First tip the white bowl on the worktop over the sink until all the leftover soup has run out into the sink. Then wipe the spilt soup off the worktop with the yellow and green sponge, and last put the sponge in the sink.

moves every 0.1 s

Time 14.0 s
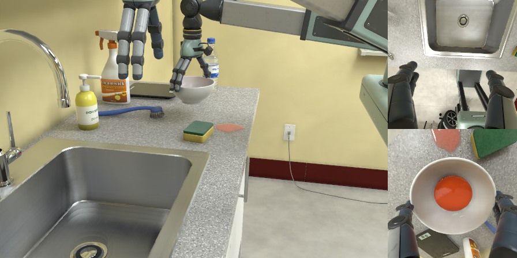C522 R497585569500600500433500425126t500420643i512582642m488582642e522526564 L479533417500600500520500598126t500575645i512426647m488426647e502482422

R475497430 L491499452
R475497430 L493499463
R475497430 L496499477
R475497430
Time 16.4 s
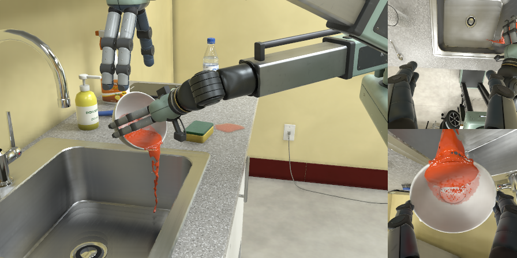C522 R468584482435548559433500426126t500421643i512582641m488582642e529551459 L477533405500600500520500598126t500575645i512426647m488426647e499482410

R511496490517499519500
R512495491517499519500
R511494491516499518500
R511493491514500516500
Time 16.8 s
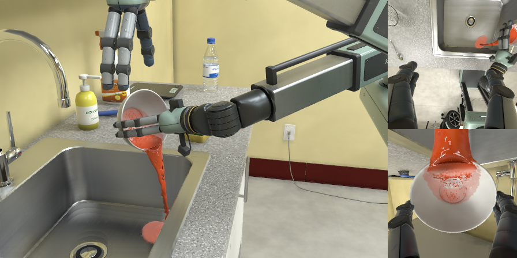C522 R471583479428525564434500425126t500421643i512582641m488582642e536563453 L477533405500600500520500598126t500575645i512426647m488426647e499482410

R510493492513500515500
R508493493511500513500
R507494495510500511500
R506494495509500510500
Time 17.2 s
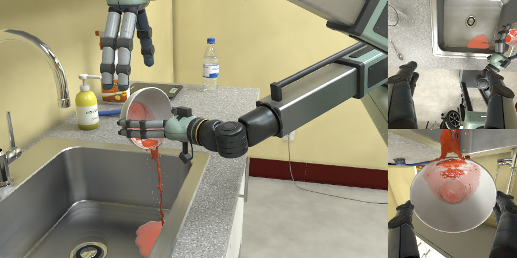C522 R473581477425504566434500425126t500421643i512582641m488582642e539571450 L477533405500600500520500598126t500575645i512426647m488426647e499482410

R506495496508500509500
R505495496507500508500
R505496497506500507500
R505496498505500506500
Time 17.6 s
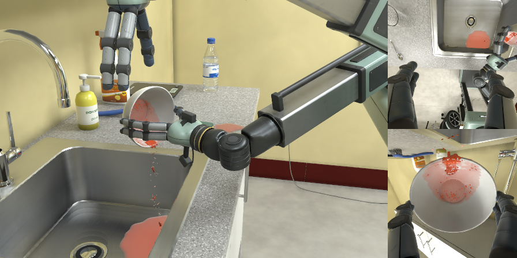C522 R475579475425493566434500425126t500421643i512582641m488582642e540576449 L477533405500600500520500598126t500575645i512426647m488426647e499482410

R504495498505500505500
R504495498505500505500
R504496498505500505500
R504496498505500505500
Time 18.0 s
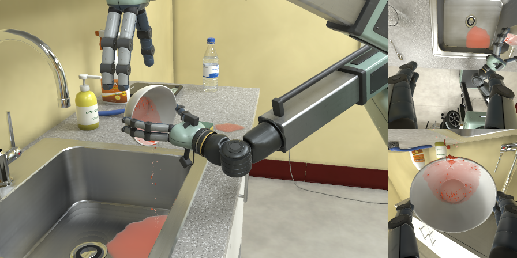C522 R476578474426486566434500425126t500421643i512582641m488582642e541579448 L477533405500600500520500598126t500575645i512426647m488426647e499482410

R503497498504500505500
R503496498504500506500
R503496498504500506500
R504496498505500505500
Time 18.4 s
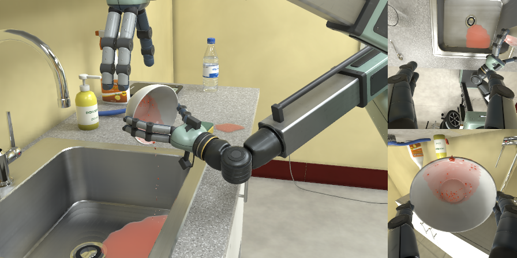C522 R477577473427479565434500425126t500421643i512582641m488582642e541582448 L477533405500600500520500598126t500575645i512426647m488426647e499482410

R504496498505500505500
R504496498505500505500m500480508
R503496498504500505500
R503496499504500505500
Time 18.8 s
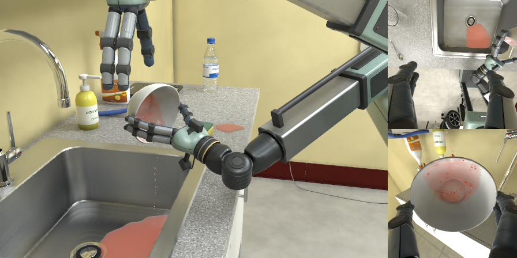C522 R478576472428472564434500425126t500421643i512583641m488583642e541585447 L477533405500600500520500598126t500575645i512426647m488426647e499482410

hold
hold
hold
hold
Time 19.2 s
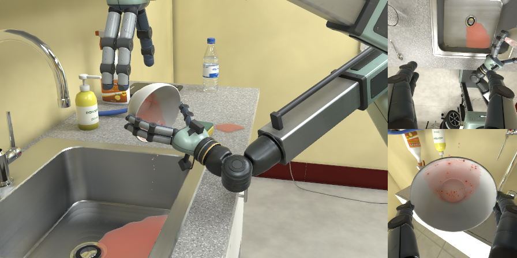C522 R478576472429469563434500425126t500421643i512583641m488583642e541586448 L477533405500600500520500598126t500575645i512426647m488426647e499482410

hold
hold
L501498501
R501498501 L501497502
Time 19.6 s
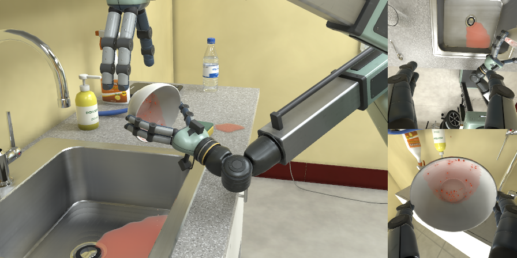C522 R478576472429469563434500425126t500421643i512583641m488583642e541586448 L477533405500600500520500598126t500575645i512426647m488426647e499482410

hold
hold
hold
hold
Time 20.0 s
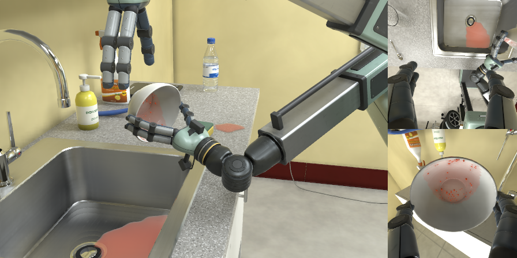C522 R479576472429469563434500425126t500421643i512583641m488583642e541586448 L477533405500600500520500598126t500575645i512426647m488426647e500481410

hold
hold
hold
hold
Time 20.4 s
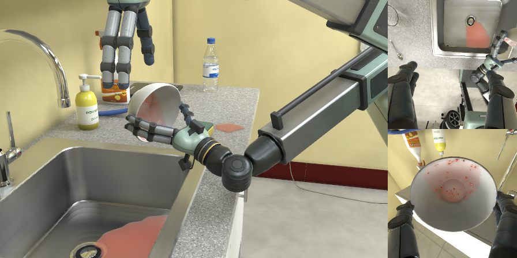C522 R479576472429469563434500425126t500421643i512583641m488583642e541586448 L477533405500600500520500598126t500575645i512426647m488426647e500481410

hold
hold
hold
hold
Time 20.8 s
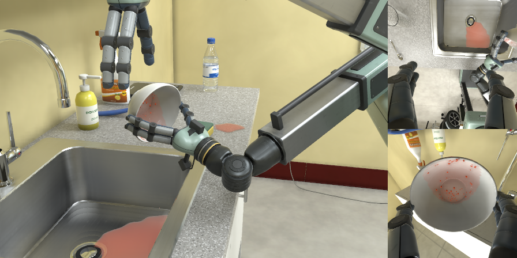C522 R479576472429469563434500425126t500421643i512583641m488583642e541586448 L477533405500600500520500598126t500575645i512426647m488426647e500481410

hold
R499500503498500498500
R497501505495500495500
R495503507492500491500
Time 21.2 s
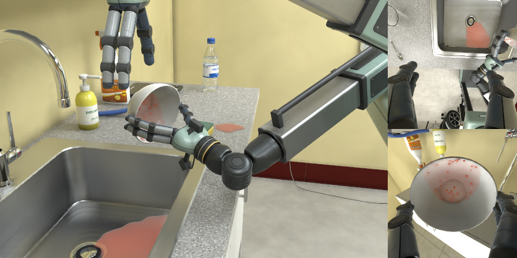C522 R478577473428473564433500425126t500421643i512583641m488583642e541585448 L477533405500600500520500598126t500575645i512426647m488426647e500481410

R493504508489500488500i500477508m500480507
R491506509487501486500
R490507510485501484500
R489507511484500483500
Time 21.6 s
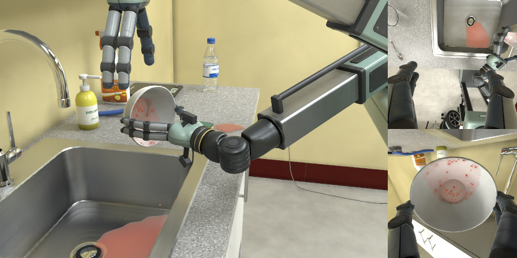C522 R475579476426491567433500426126t500421643i512583641m488583642e540578449 L477533405500600500520500598126t500575645i512426647m488426647e500481410

R489507512483500482500
R489505511483500482500
R489504511483500481500
R489504510483500481500
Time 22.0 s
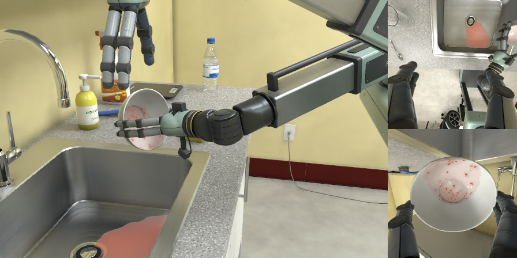C522 R471583479428522566433500426126t500421643i512583641m488583642e537566452 L477533405500600500520500598126t500575645i512426647m488426647e500481410

R489503511483500482500
R490501511483499482500
R491500510483499482500
R493498511483500482500
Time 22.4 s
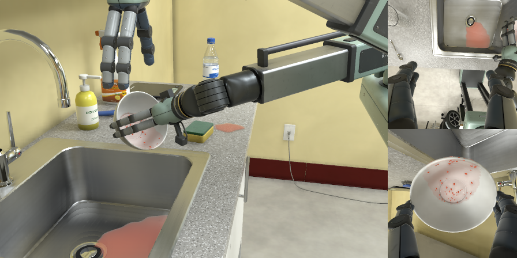C522 R468584482434545560433500426126t500421643i512583641m488583642e531554458 L477533405500600500520500598126t500575645i512426647m488426647e499481410

R494496510483500482500
R496495510483500482500
R497495510483500481500
R499495510483500481500
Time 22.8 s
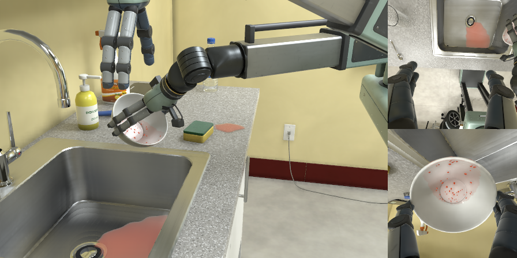C522 R467585485448570548433500426126t500421643i512583641m488583642e523543465 L477533405500600500520500598126t500575645i512426647m488426647e499481410

R500495510483500482500
R502495510483500482500
R503495513483500482500
R507496520483500482500
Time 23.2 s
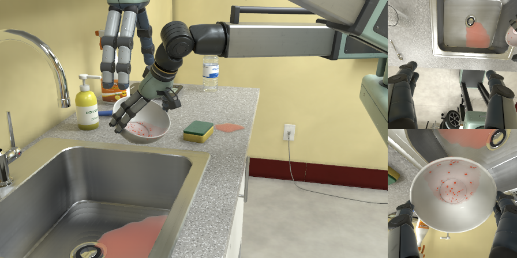C522 R467584488464587533433500426126t500421643i512583641m488583642e514533475 L477533405500600500520500598126t500575645i512426647m488426647e499481410

R510496530483499482500
R515497543483499482500
R519497555484500482500
R522497563485500483500
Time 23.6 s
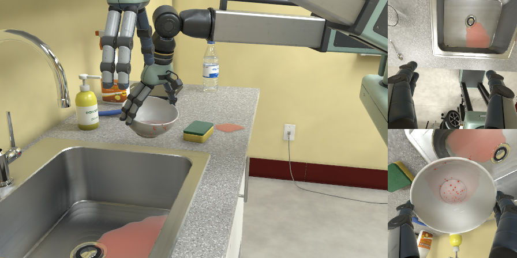C522 R472584502482597517433500426126t500421643i512583641m488583642e508527493 L477533405500600500520500598126t500575645i512426647m488426647e499481410

R523497567487500485500
R524498569489500488500
R525498570491500490500
R526498570493500492500 L501499500
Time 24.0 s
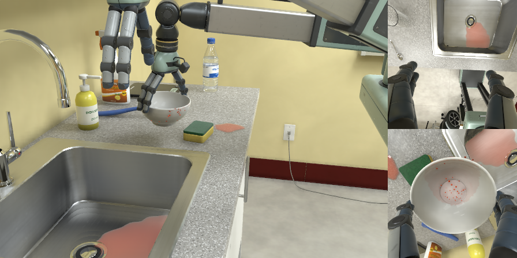C522 R480584523495600504434500425126t500421643i512583641m488583642e508526518 L477533405500600500520500598126t500575645i512426647m488426647e500481410

R526498569495500494500
R526498569497500496500
R526498569
R526498569
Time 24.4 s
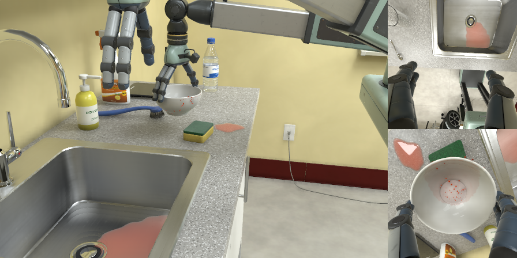C522 R488584545500600501434500425126t500421643i512583641m488583642e512526539 L477533405500600500520500598126t500575645i512426647m488426647e500481410

R526498569
R526498569
R526498568
R526498568
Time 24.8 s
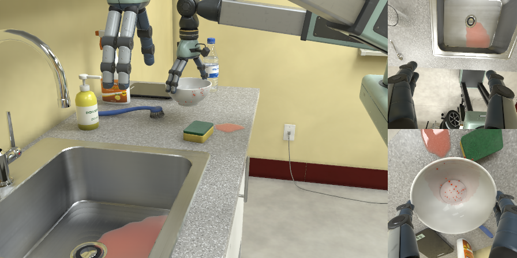C522 R495584564500600500434500425126t500421643i512583641m488583642e520526558 L477533405500600500520500598126t500575645i512426647m488426647e500481410

R526499568
R526499569
R526499569
R526499568
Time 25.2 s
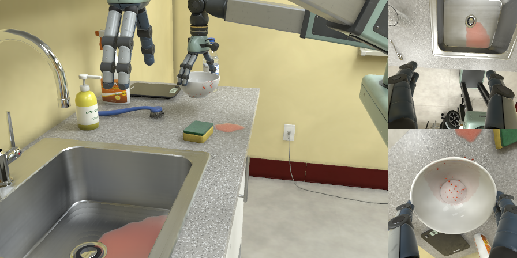C522 R504585589500600500434500425126t500421643i512583641m488583642e526526576 L477533405500600500520500598126t500575645i512426647m488426647e500481410

R525502566
R522513558
R518524547
R512531530
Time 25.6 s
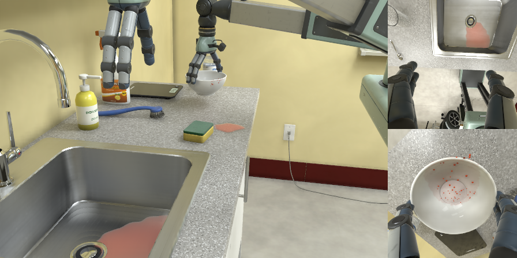C522 R510588606500600500434500425126t500421643i512582641m488583642e532529593 L477533405500600500520500598126t500575645i512426647m488426647e500481410

R507532516
R503527507
R502521502
R501512501
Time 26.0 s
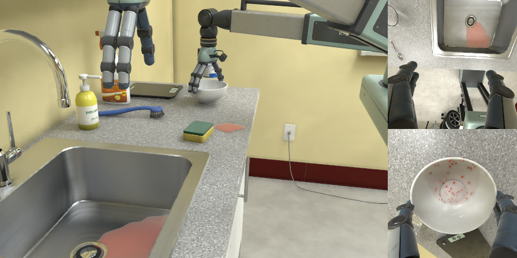C522 R512599610500600501434500425126t500421643i512583641m488583642e533537596 L477533405500600500520500598126t500575645i512426647m488426647e500481410

hold
hold
hold
hold
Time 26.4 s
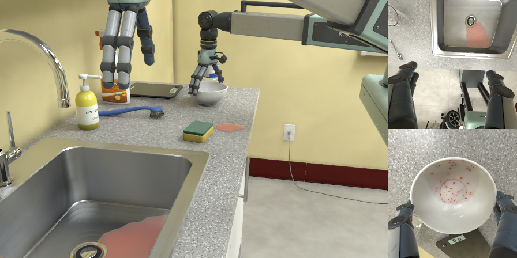C522 R512600610500600501434501425126t500421643i512583641m488583642e533539596 L477533405500600500520500598126t500575645i512426647m488426647e500481410

hold
R500498499i500476508m500481507
R500499498
R500499498499500499500
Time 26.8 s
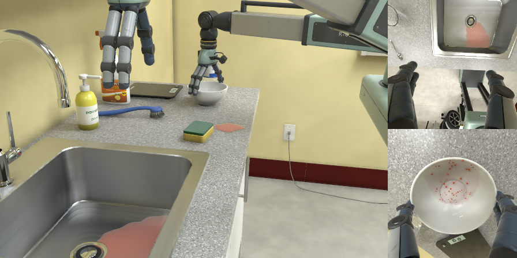C522 R512600610500600501434501425126t500421643i512582641m488583642e533539596 L477533405500600500520500598126t500575645i512426647m488426647e500481410

hold
hold
R500498500500500500500
hold
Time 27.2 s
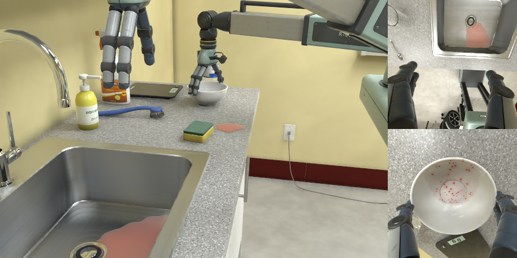C522 R512600610501600500434501425126t500421643i512582641m488583641e533539596 L477533405500600500520500598126t500575645i512426647m488426647e500481410

hold
R501499500t500514505i500488505m500491504 L503503510500504500500t500488500i500512500m500512500
Rt500499500i500500501m500500501 L505508521500509500500
Rt500498499i500502499m500502499 L508514537500515500500t500489500i500511500m500511500
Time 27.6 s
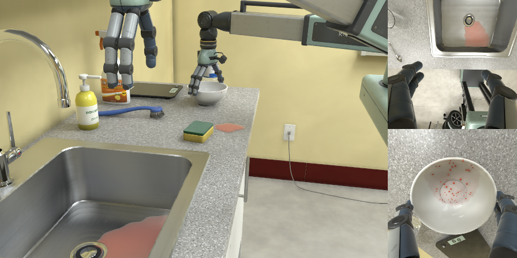C522 R512600610500600500434501425126t500420642i512584641m488584641e533539596 L477534407500600500524500597113t500566646i512436647m488436647e500482412

Rt500496497i500504497m500503497 L510519548500519500500t500493499i500510499m500510499
Rt500488491i500510492m500509492 L512522555500522500500t500494500i500510500m500510500
R500498500t500484487i500515489m500515489 L514524560500524500500t500494500i500504500m500504500
R500488500t500488491i500509494m500509494 L514525562500525500500t500494500i500504500m500504500
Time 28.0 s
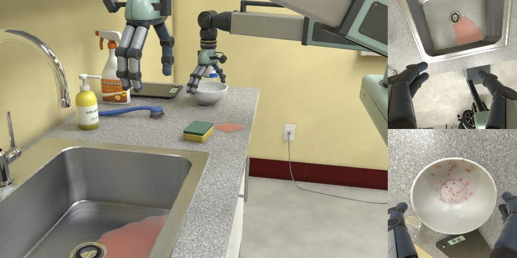C522 R512599610501600500434501425126t500407632i512595633m488595633e533539596 L481541426500600500548500588094t500557646i512445647m488445647e504488426

R501476500t500495496i500503498 L514526562500525500500t500498501i500506500m500506500
R505461502 L514526562501525500500t500500499i500502500m500502500
R512451505 L514525562501525500500t500498500
R525450511 L514525563501525500500t500491500i500506500m500506500
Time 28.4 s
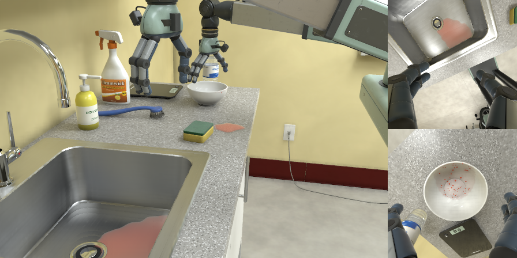C522 R514588610500600500434501425126t500404631i512595633m488595633e534530596 L485550446500600500570500571089t500554646i512448647m488448647e509496443

R538454517 L514525563500525500500t500498500i500499500m500499500
R546462521 L514525563500525500500i500499500m500499500
R548467522 L514525563500525500500
R542474519 L513526562501525500500
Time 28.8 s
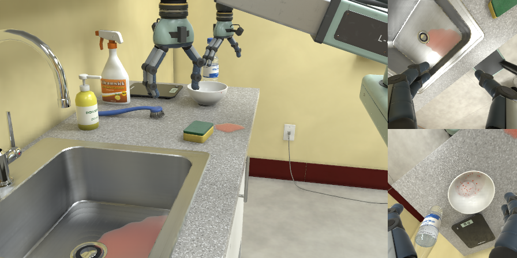C522 R528576617500600500434500425126t500404631i512595633m488595633e546519601 L490558466500600499587501549087t500553646i512449647m488449647e513503460

R533481515 L513526562501525500500
R521488509 L513526562501525500500
L514526562500525500500
L514526562500525500500
